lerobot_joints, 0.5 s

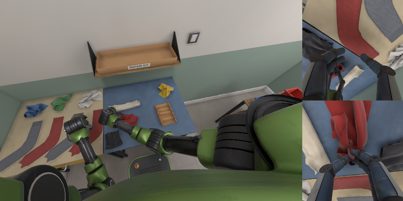R joints -51 24 67 -37 -68 -116, 494 183 835, 4 0 -100, -99 9 -4, 0, tips 0 -7 144, 12 2 146, -12 4 147. L joints 18 -11 123 -9 -66 -163, 453 351 923, 14 0 -99, 83 55 12, 36, tips 0 27 145, 12 -26 147, -12 -26 147. Torso joints 678. Base. Camera 100 -14 1669, 51 -12 -85, -23 -97 0
{"right_j1.pos": -50.9, "right_j2.pos": 23.7, "right_j3.pos": 66.6, "right_j4.pos": -37.1, "right_j5.pos": -68.1, "right_j6.pos": -116.3, "right_grip.pos": 0, "right_thumb_x.pos": 0.0, "right_thumb_y.pos": -7.4, "right_thumb_z.pos": 144.1, "right_index_x.pos": 11.5, "right_index_y.pos": 2.2, "right_index_z.pos": 145.6, "right_middle_x.pos": -11.5, "right_middle_y.pos": 3.7, "right_middle_z.pos": 146.6, "left_j1.pos": 17.9, "left_j2.pos": -11.2, "left_j3.pos": 123.0, "left_j4.pos": -8.6, "left_j5.pos": -65.6, "left_j6.pos": -162.9, "left_grip.pos": 29, "left_thumb_x.pos": 0.0, "left_thumb_y.pos": 27.5, "left_thumb_z.pos": 145.4, "left_index_x.pos": 11.5, "left_index_y.pos": -26.1, "left_index_z.pos": 146.6, "left_middle_x.pos": -11.5, "left_middle_y.pos": -26.1, "left_middle_z.pos": 146.7, "t1.pos": 677.7, "forward.pos": 0.0, "left.pos": 0.0, "turn_left.pos": 0.0}

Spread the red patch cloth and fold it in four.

{"right_j1.pos": -50.8, "right_j2.pos": 27.0, "right_j3.pos": 57.8, "right_j4.pos": -36.5, "right_j5.pos": -64.6, "right_j6.pos": -113.7, "right_grip.pos": 0, "right_thumb_x.pos": 0.0, "right_thumb_y.pos": 18.1, "right_thumb_z.pos": 128.6, "right_index_x.pos": 11.5, "right_index_y.pos": -17.9, "right_index_z.pos": 134.2, "right_middle_x.pos": -11.5, "right_middle_y.pos": -17.9, "right_middle_z.pos": 134.3, "left_j1.pos": 18.3, "left_j2.pos": -11.3, "left_j3.pos": 123.0, "left_j4.pos": -8.4, "left_j5.pos": -65.3, "left_j6.pos": -162.9, "left_grip.pos": 29, "left_thumb_x.pos": 0.0, "left_thumb_y.pos": 27.5, "left_thumb_z.pos": 145.4, "left_index_x.pos": 11.5, "left_index_y.pos": -26.2, "left_index_z.pos": 146.6, "left_middle_x.pos": -11.5, "left_middle_y.pos": -26.2, "left_middle_z.pos": 146.7, "t1.pos": 677.7, "forward.pos": 0.0, "left.pos": 0.0, "turn_left.pos": 0.0}
